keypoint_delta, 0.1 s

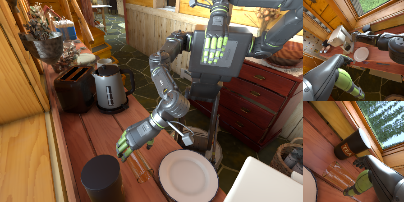R -50 466 343, -21 96 18, -85 -8 -52, 84, tips 15 -2 125, 21 96 125, 4 96 126, -12 97 122, -28 97 106. L 222 224 620, 0 100 0, 26 0 96, 96, tips 15 12 123, 21 -106 124, 4 -106 125, -13 -107 122, -28 -104 102. Camera 559, 0 59 81, 100 0 0

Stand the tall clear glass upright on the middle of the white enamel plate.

R496520508504501503497501496t500500500i500500500m500499500r500500500l500500500 L500500500500500500500500500
